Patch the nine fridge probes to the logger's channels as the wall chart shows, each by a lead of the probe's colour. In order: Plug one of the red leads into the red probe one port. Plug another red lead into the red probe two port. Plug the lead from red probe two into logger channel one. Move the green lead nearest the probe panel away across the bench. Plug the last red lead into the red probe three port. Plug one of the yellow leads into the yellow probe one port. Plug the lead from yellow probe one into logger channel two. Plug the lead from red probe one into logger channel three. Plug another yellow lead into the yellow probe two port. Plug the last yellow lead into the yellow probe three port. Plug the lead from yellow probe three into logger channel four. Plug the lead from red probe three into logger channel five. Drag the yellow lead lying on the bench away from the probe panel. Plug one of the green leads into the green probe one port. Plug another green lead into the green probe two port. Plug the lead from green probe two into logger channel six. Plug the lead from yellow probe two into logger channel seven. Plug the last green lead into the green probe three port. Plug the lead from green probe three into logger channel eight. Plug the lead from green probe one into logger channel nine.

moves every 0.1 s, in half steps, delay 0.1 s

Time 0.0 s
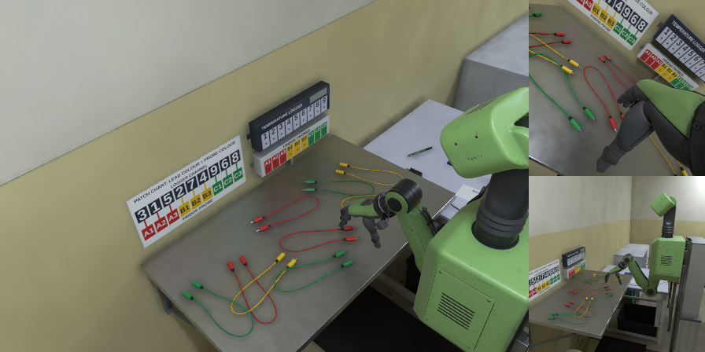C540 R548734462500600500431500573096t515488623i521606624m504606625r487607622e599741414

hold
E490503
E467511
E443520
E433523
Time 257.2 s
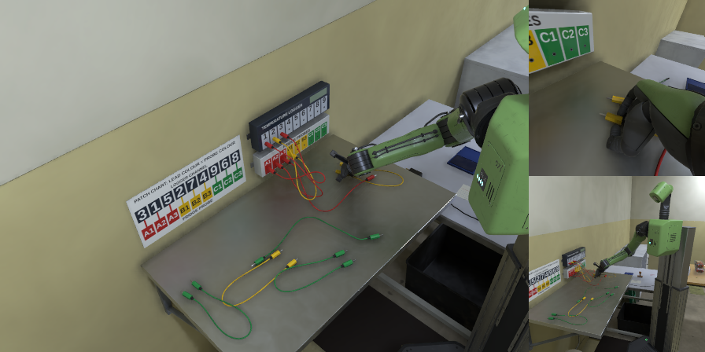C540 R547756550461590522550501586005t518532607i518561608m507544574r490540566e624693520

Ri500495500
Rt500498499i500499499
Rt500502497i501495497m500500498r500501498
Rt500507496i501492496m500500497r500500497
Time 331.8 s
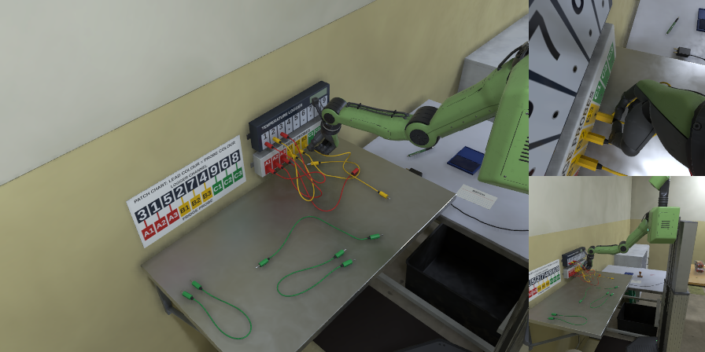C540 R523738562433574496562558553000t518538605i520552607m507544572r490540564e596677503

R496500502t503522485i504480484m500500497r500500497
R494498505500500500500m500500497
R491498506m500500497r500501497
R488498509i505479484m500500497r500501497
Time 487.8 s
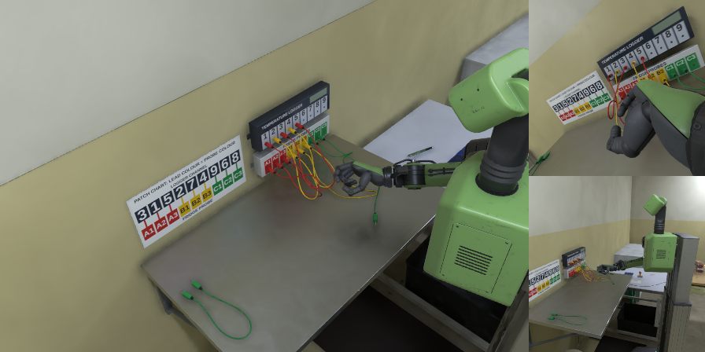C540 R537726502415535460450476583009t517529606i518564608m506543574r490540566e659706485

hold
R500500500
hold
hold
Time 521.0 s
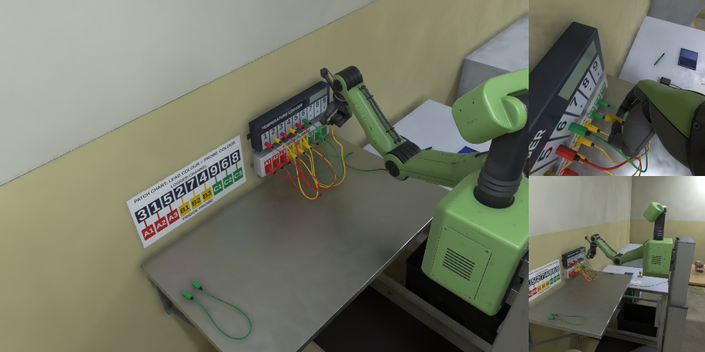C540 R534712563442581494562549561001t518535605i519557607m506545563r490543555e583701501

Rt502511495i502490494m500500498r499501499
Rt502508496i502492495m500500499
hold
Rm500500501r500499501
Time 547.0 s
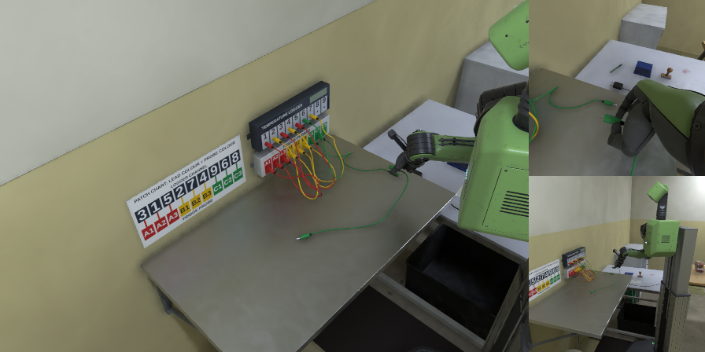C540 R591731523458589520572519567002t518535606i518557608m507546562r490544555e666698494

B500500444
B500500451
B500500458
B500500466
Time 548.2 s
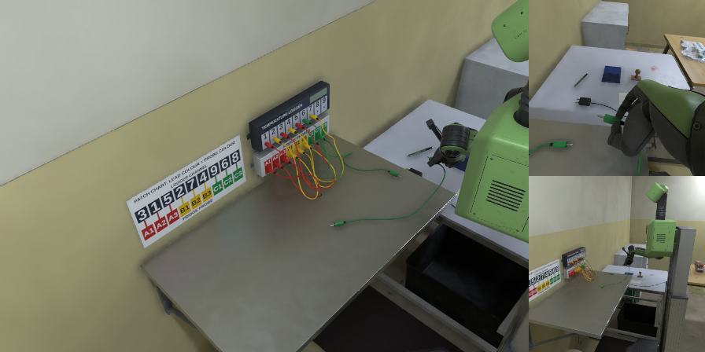C540 R618731527464589529585519549002t518535606i518557608m507546562r490544555e683698482

R461494529502498508500
R438488545505498512500
R423482555506496515500
R413474561505496516500
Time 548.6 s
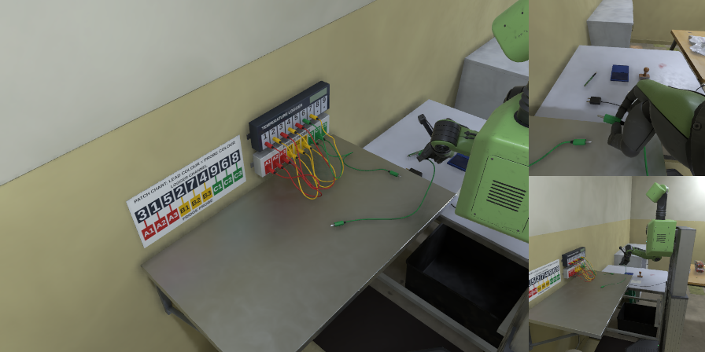C540 R606729536457585530583524551002t518535606i518557608m507546562r490544555e672704485

R408468561505494519500t502513494i503487492r500499501
R408464561505494516500t502515492i503485490
R408464561503492515500t502518490i504483488
R407468563502492513500t502520488i504481486
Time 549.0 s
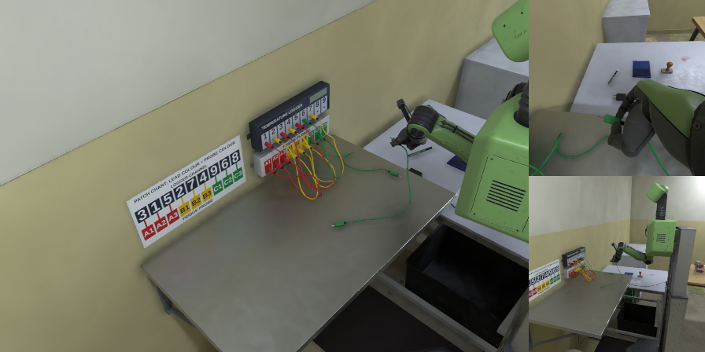C540 R586722549446578530577532555002t518535606i519557608m507546562r490543556e652709492

R406478564499490511500t503522487i505480485
R407496567494490506500t503523486i505479484
R409518568488488500500
R416544563483486493500
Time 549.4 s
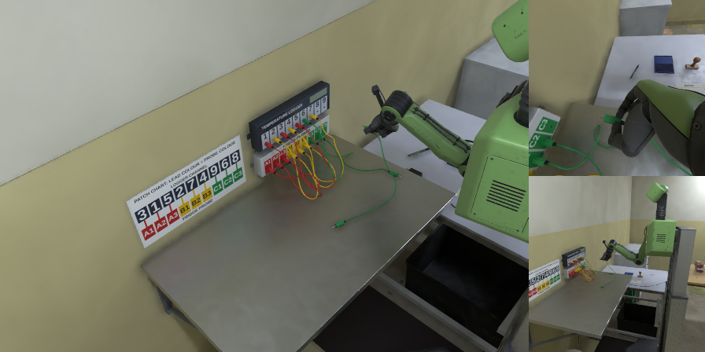C540 R566721562441577522571538559001t518535606i518557608m507546562r490543556e630708498

R424564554481484489500
R432568547482486492500
R439560544485490494500
R451542539489494499500
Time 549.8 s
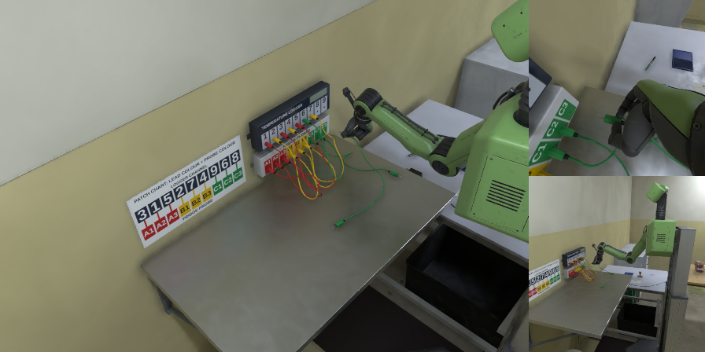C540 R551734572444583506568542561001t518535606i518557608m507546562r490543556e612701503

R465526533
R477514528499500502500
R483508522499500502500
R490504513
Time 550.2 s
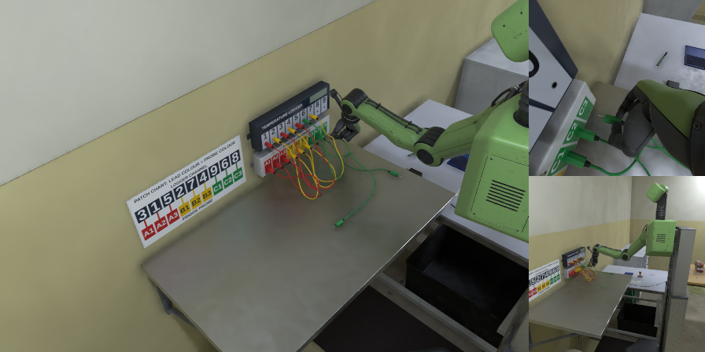C540 R544737578443582502566544561001t518535606i518557608m507546562r490543556e604695507

Rt503519489i504481487r500501499
Rt502514492i503485490m500500499
Rt502510495i502489493
hold
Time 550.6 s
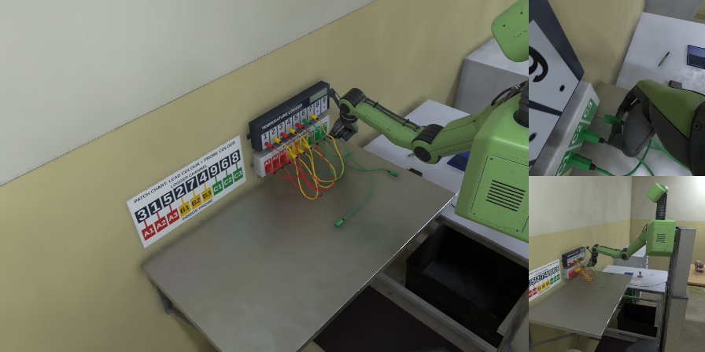C540 R544738579443582502566544561001t518535606i518557608m507546561r490544555e604695507

Rm500500501
hold
hold
hold
R498500503503506504500
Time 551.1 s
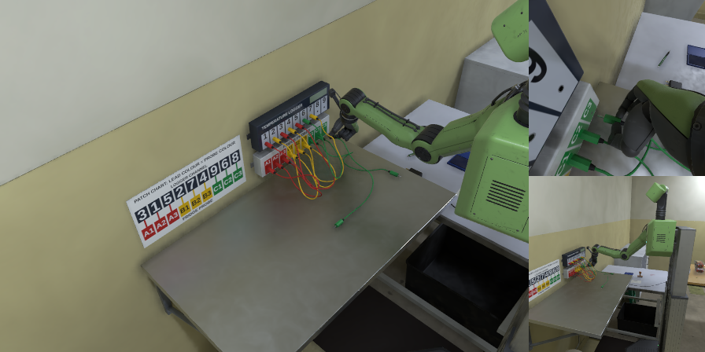C540 R544738579443582502566544561002t518535606i518557608m507546562r490544555e604695507

R493500508503508506500
R492500509502506505500
R492498507
R494500506
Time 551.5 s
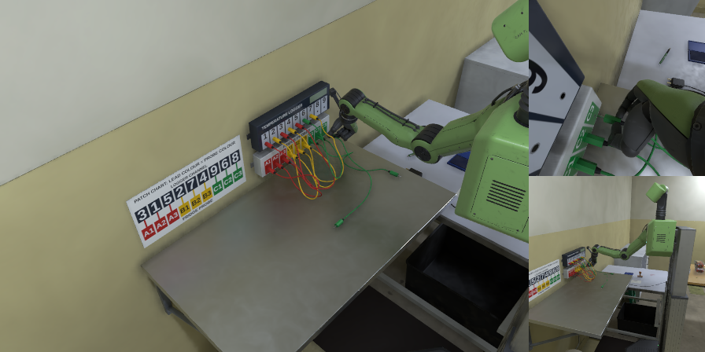C540 R542738581440580506567546558002t518535606i518557608m507546562r490544555e603694507

R495500504
R496498503
R495498504t502512494i502488493r500499501
R498502503500500500500t502510495i502490494
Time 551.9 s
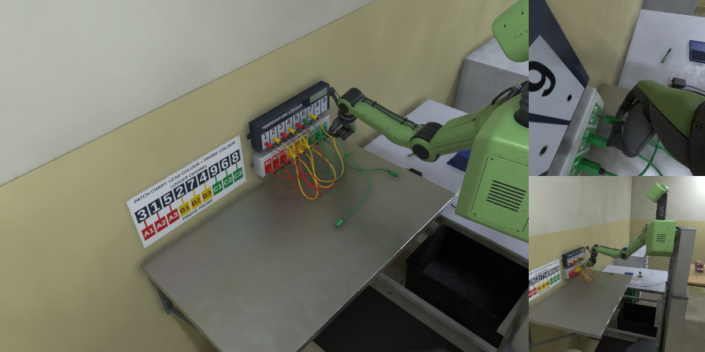C540 R542738581440580505567546558002t518535606i520557608m507546562r490544555e602693508

Ri501489493
Rt502513494i500486491
R497498498i501487492
R496498500t502510495i501489493
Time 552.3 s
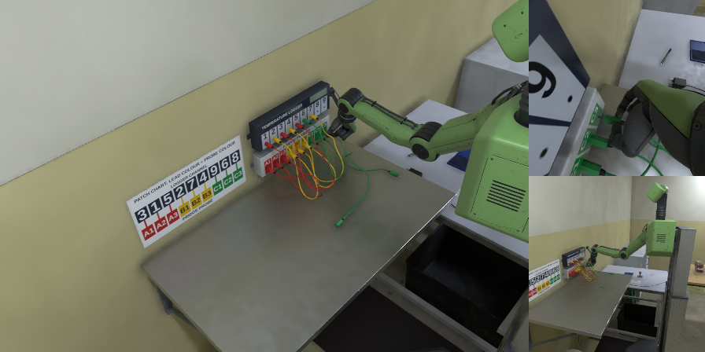C540 R541738581440580505567546558002t518535606i519557608m507546562r490543556e602693508

R494500506
R488498509499500502500t502513493i501487491
R485498510t503515492i502485490
R484498512t504518490i503483489
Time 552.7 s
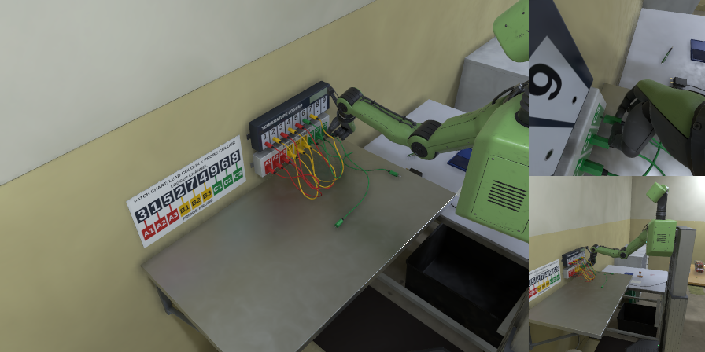C540 R540738582440580505567547558002t517535606i519557607m507546562r490543556e601692509

R487498511t504520489i504482488
R486496513499500502500t505522487i505480485
R483496513t505523486i505479484
R483496514
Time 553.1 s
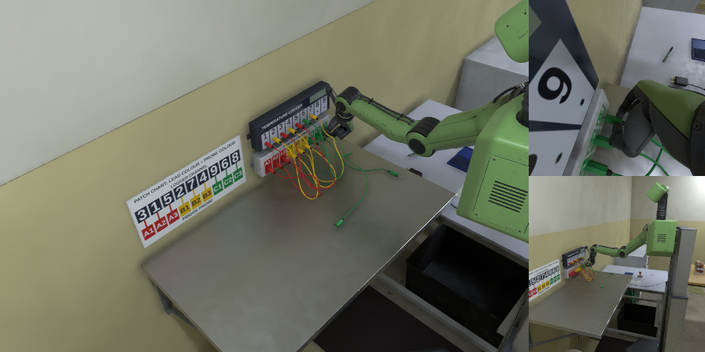C540 R539737583439579504567548557001t517535606i518557607m507546562r490543556e599689510

hold
Rt504522486i505478485
hold
hold
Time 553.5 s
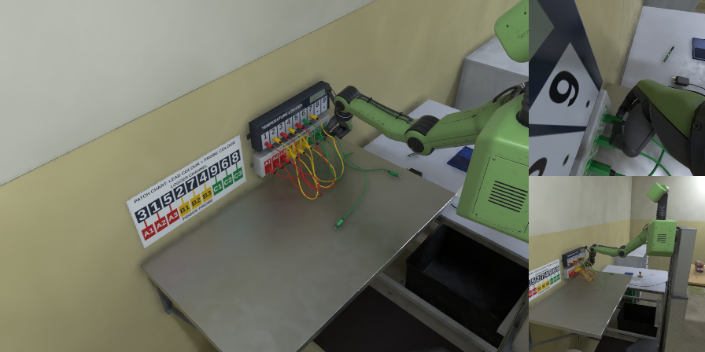C540 R539737584439579504567548557001t516535605i518558608m507546562r490543556e598689510

R496500503
R501500498
R503502495
R503502495t503517490i504483489
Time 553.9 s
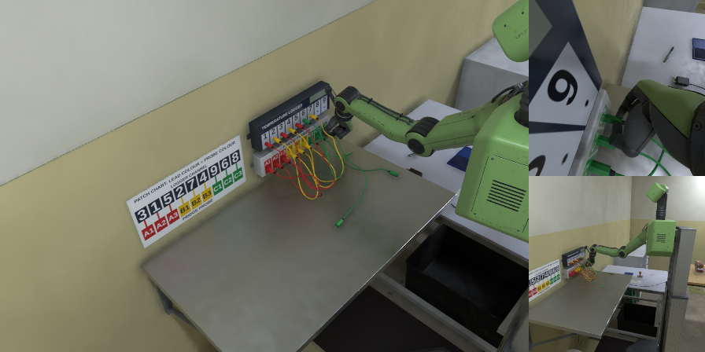C540 R539737583439579505567548557001t517536606i518557608m507546562r490543556e600691509

R505500496500500500500t500506497i501493497
Rt499499500i500501500
Rt499498500i500502500
Rt500497501i500503500
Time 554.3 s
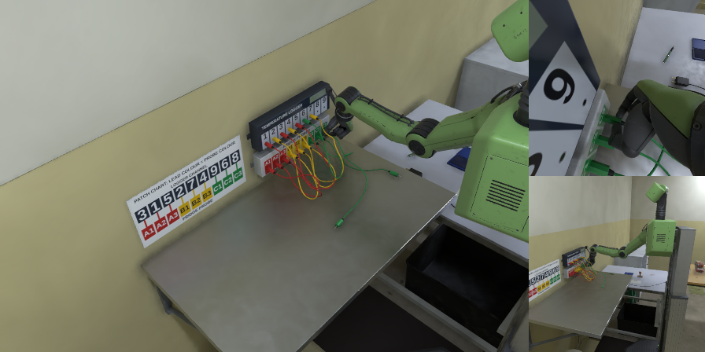C540 R539737583439579505567547557004t517534606i518559608m507546562r490543556e600691509

Rt500496501i500503500
Rt500495500i499505500m500499505r500498504
Rt500498499i499503499m500499506r500497506
Rm500500506r500498507
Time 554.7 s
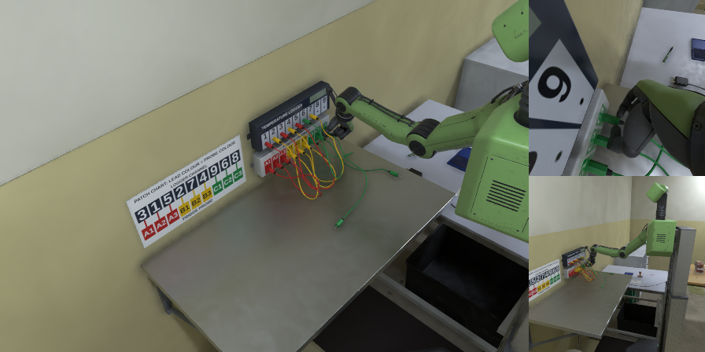C540 R540738583439579505567547557010t517529606i518564608m507545566r490541560e600691509

Rm500500506r500500506
R500500500m500499505r500500504
Rm500499504
hold
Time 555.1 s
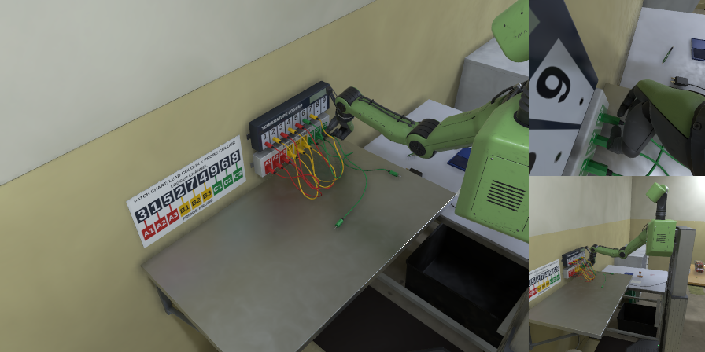C540 R540738583439579505567547557009t517529606i518564607m507544573r490540566e600691509

hold
R509488496501500498500
R520478493502500497500
R532474488504502497500
R540476481505502496500
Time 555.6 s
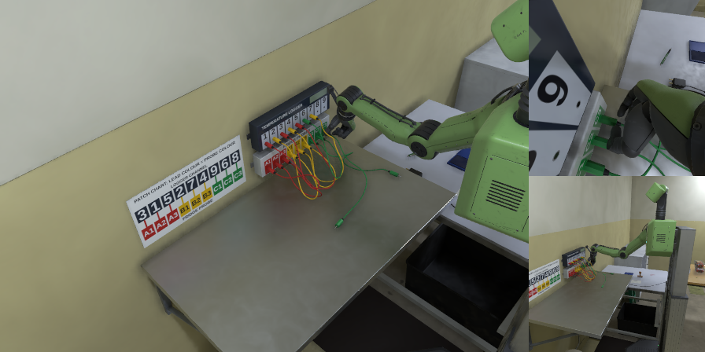C540 R542735582441580506568546558009t517529606i518564607m507544574r490540566e604694508

R561482470507498492500
R580488460511494488500
R596500456514484483500
R606508454519474479500
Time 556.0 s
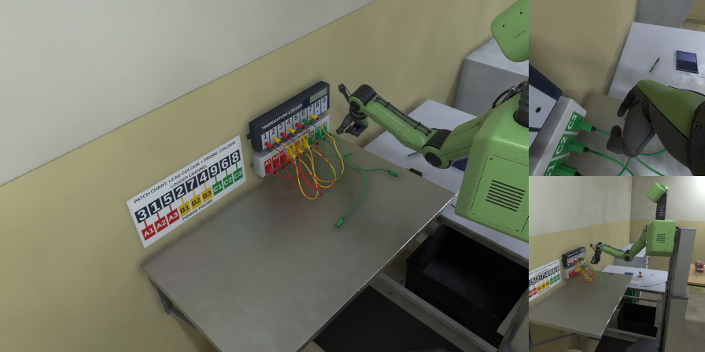C540 R557731576446583511569537562009t517529606i518564607m507544574r490540566e620703503

R607510448522466473500
R601508440521460471500
R588502433518458471500
R578498427517456470500
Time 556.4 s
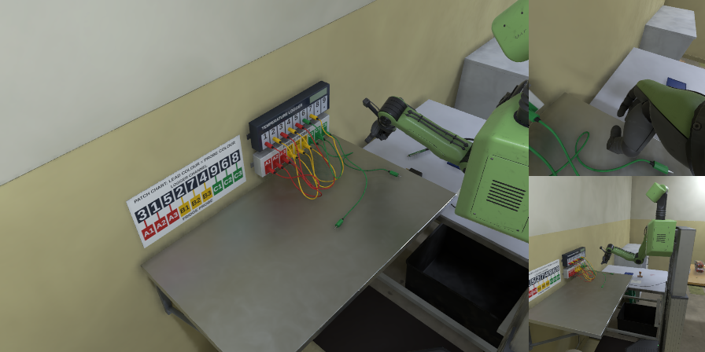C540 R579733564460591512555514582009t517529606i518564607m507544574r490540566e647708496

R566492420514452471500
R557490415511452472500
R548488415509454475500
R540486417508456477500
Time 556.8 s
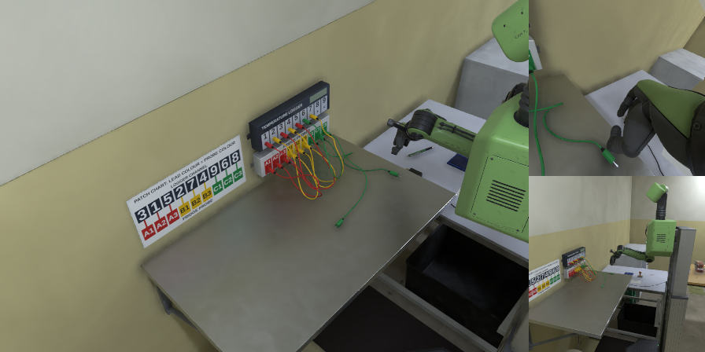C540 R594731547475596511526496597009t517529606i518564607m507544574r490540566e670702490

R527488432505466482500
R516492452502476488500
R508498474499488493500
R501502489499496497500
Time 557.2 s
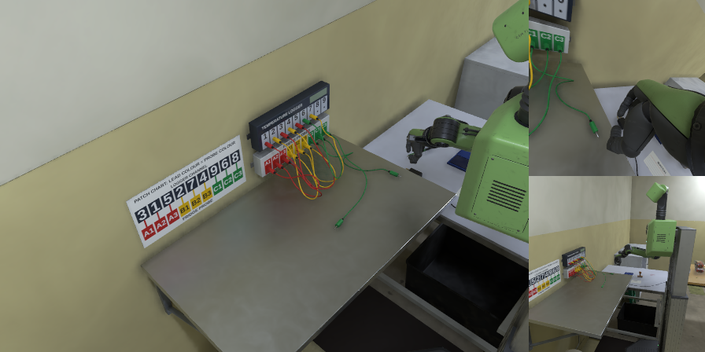C540 R600729535484598509502491600009t517529606i518564607m507544574r490540566e679697489

hold
hold
R497500501
B500500506
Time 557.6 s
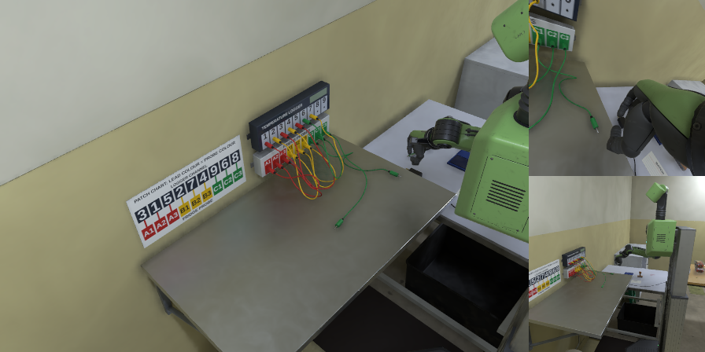C540 R600729534484598509502491600009t517529606i518564607m507544574r490540566e679698488

B500500517
B500500531
R498500499 B500500543
R497500498 B500500554
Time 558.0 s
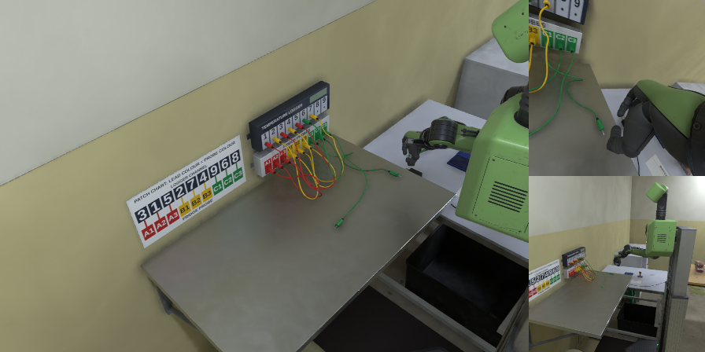C540 R593729533484598508496491600009t517529606i518564607m507544574r490540566e673698492

B500500563
B500500570
R497500500 B500500575
B500500578
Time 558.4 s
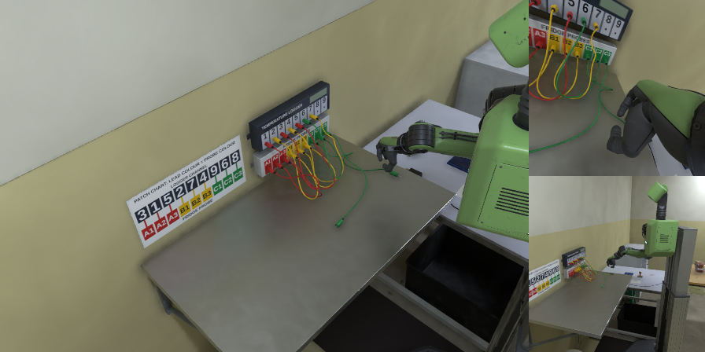C540 R570729525482598504477492597009t517529606i518564607m507544574r490540566e655698501

B500500580
B500500579
B500500575
B500500570
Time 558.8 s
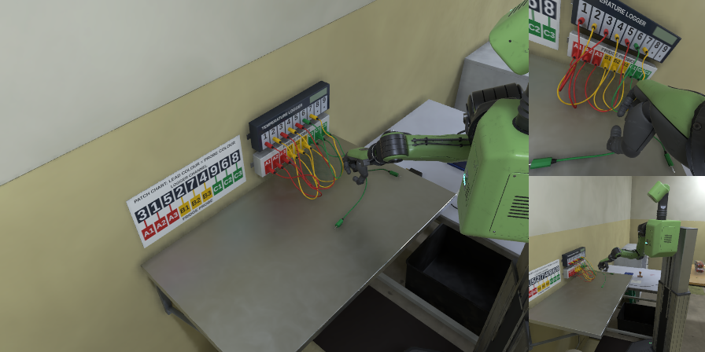C540 R544729511482598500456492589009t517529606i518564607m507544574r490540566e633699506

B500500562
B500500553
R502500499 B500500542
B500500530
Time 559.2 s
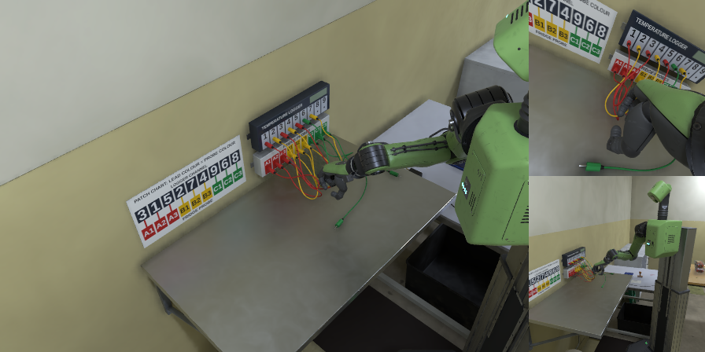C540 R528729496482598497441492580009t517529606i518564607m507544574r490540566e617699507

R503500501 B500500518
hold
R503500501
hold
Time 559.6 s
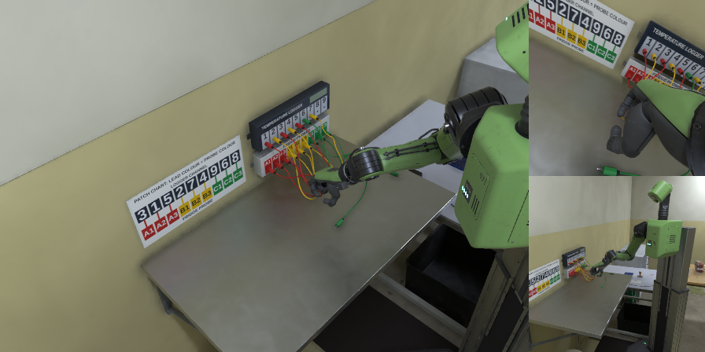C540 R524729492482598497437491577009t517529606i518564607m507544574r490540566e614698507

hold
hold
hold
R517504506506494493500
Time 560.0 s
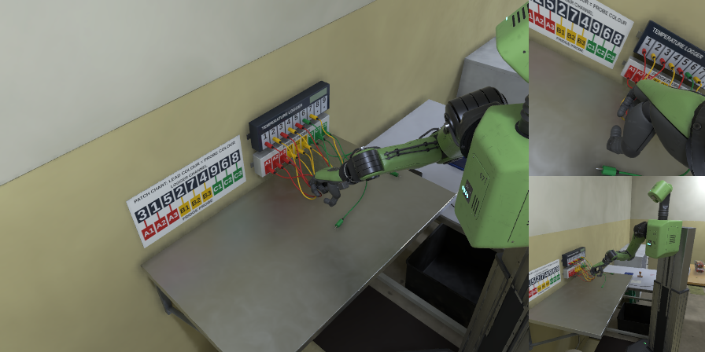C540 R524729492482598497437491577009t517529606i518564607m507544574r490540566e615698508

R540508515514488486500
R563510521520482480500
R575514523522478474500
R567530518517478472500
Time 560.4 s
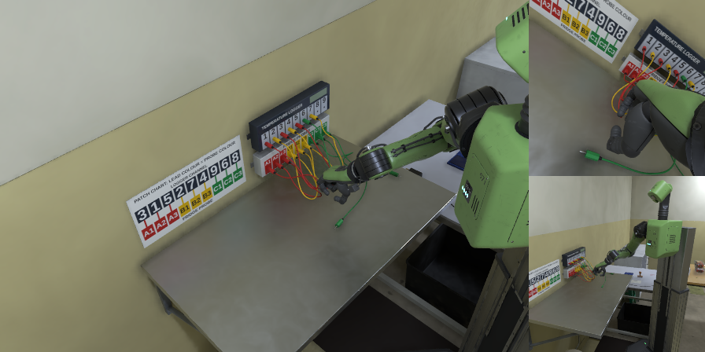C540 R537731497495600508427491568009t517529606i518564607m507544574r490540566e621688516

R547546510510482475500
R521552499500488483500
R504544492496496491500
R497526493
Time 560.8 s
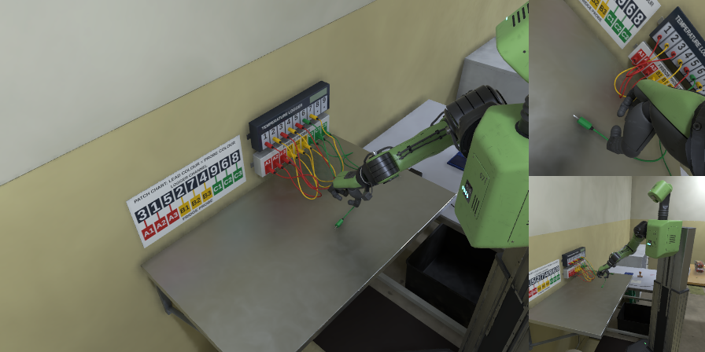C540 R543741498507599511421499561009t517529606i518564607m507544574r490540566e625689513

R499510496497500499500
hold
hold
R495504504496500508500
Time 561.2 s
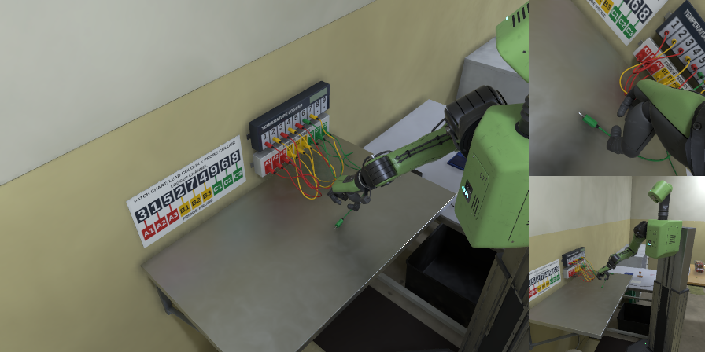C540 R543742497508599510421500561009t517529606i518564607m507544574r490540566e625690512

R488510507491498516500
R484518508482498522500
R483522506473496525500
R489522498464494524500
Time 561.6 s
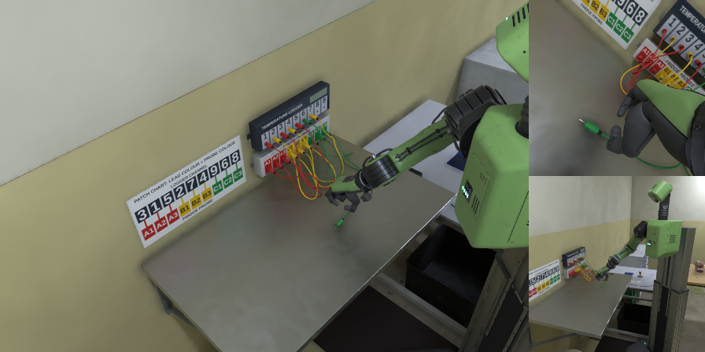C540 R539745498494600498420496560009t517529606i518564607m507544574r490540566e626681519

R494522489456492521500
R502522482454492515500
R509522478457492510500
R506526481470494511500
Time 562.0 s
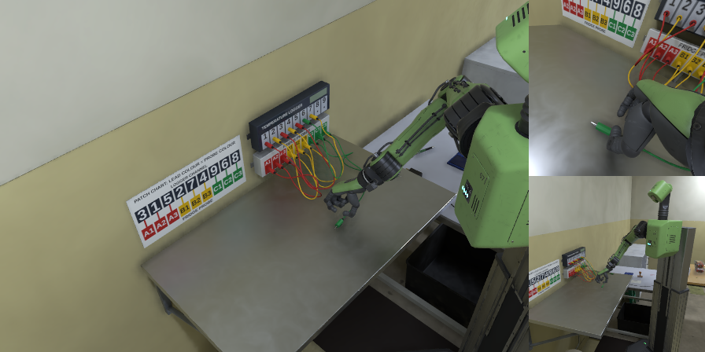C540 R539750494483593468417504555009t517529606i518564607m507544574r490540566e624667527

R500530487487498511500
R497530493497500510500
R498524494500500506500
R499514496
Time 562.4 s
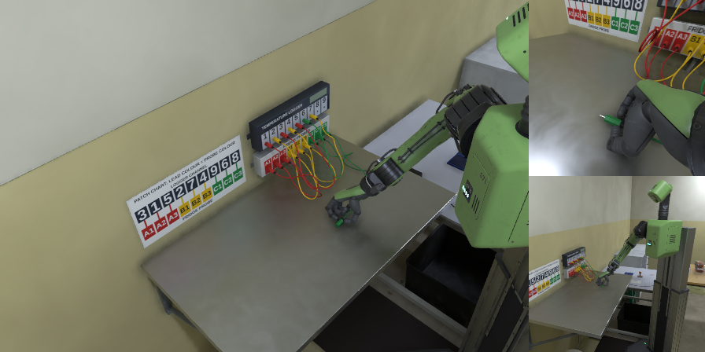C540 R539756492478590462416502554009t517529606i518564607m507544574r490540566e631676520

R497506499t500504500i500496500
hold
Rt500504501i500496501
Ri500496501
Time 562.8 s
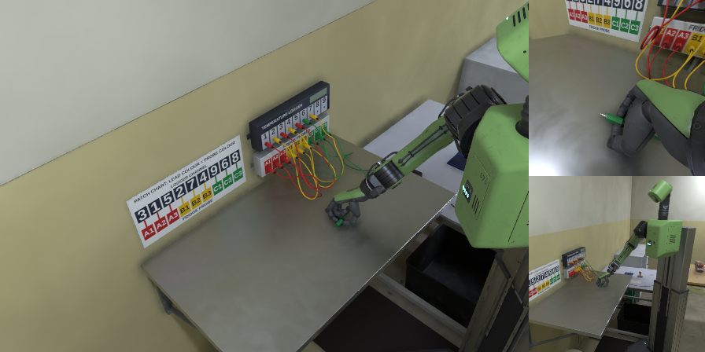C540 R539756492477590462416501554004t517533606i518561607m507544574r490540566e631677519

Rt500502501i500496501
Rt500500499i500499499
Rt501504497i501495497m500500498r500501498
Rt501508495i502492495m500500497r500500497
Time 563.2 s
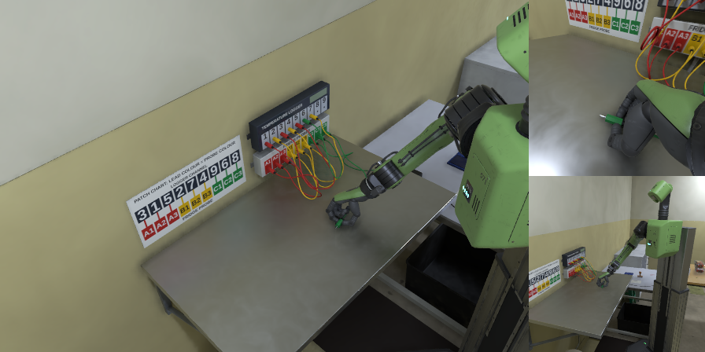C540 R538756492477590462416501554003t518533606i518559607m507544573r490540565e631677519

Rt501509496m500500497r500500497
Rt501510496i502491496m500500497r500500497
Rt500506498i500494498m500500497r500500497
Rt500503499i500496499m500500497r500500497
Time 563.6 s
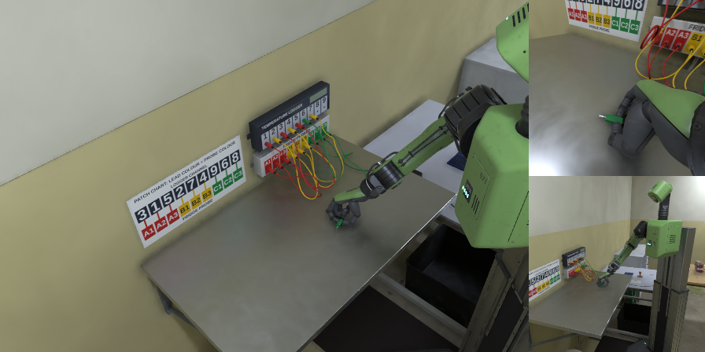C540 R539756492477590462416501555001t518535605i519558607m507544569r490541561e631677519

Rt501504498i500495498m500500497r500500497
R503500501t501507497i501493497m500500497r500501497
R501488502500500496500t502513493i503487493m500500497
R501474502500500494500t503520488i504481488m500501498r500501499
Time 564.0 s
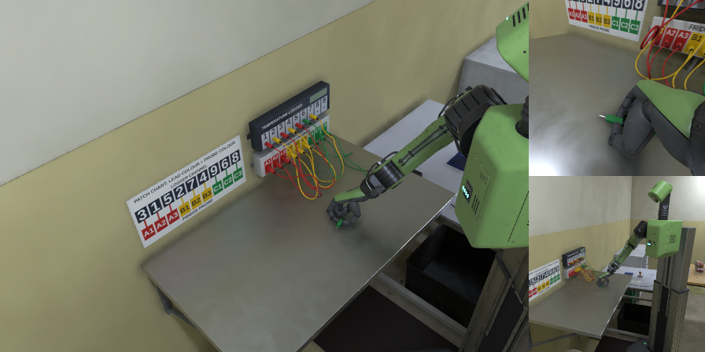C540 R539755492478590462416502555001t518535605i518557607m507544565r490541557e630676521

R499464503501500491500t502516491i503485491m500501498r500501499
R499458503502502489500t501512494i502489494m500501498r500501498
R498450501503506486500t501510495i502491495
R499444496503510484500r500501499
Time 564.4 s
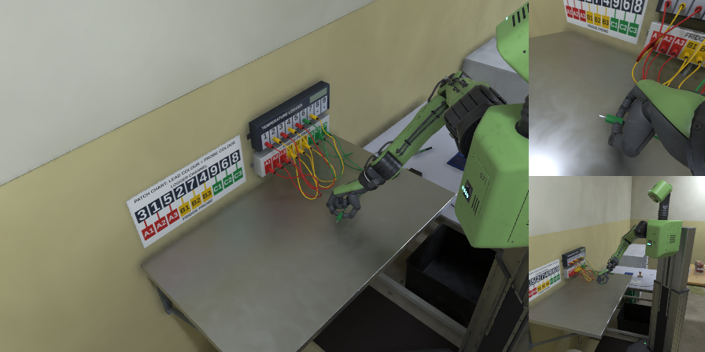C540 R539747493484592464418508556001t517535605i519557607m507545563r490542556e620662530

R497450493498520488500t502511495i502490495
R494464489488530492500t502513493i502488493
R493476494480538497500t502516491i502486491
R492484496474542499500t502512494i502489494
